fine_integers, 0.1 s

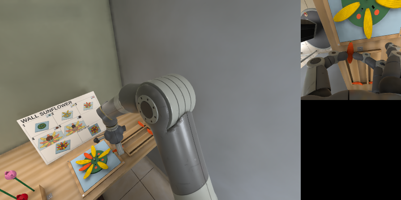R 469 280 79, -6 -2 -100, 91 40 -7, 12, tips 0 -21 158, 30 105 171, 0 15 160, -30 106 170. Base. Camera 27 146 751, 80 -10 -60, -13 -99 0
46859,28043,7865,-16965,-25952,841,1226,0,-2072,15776,3034,10537,17070,0,1485,16044,-3034,10601,17041,0,0,0

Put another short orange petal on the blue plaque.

44972,30811,7847,-21610,-22323,1104,1011,0,-1961,15678,3034,11551,16417,0,1332,15944,-3034,11544,16440,1,0,3
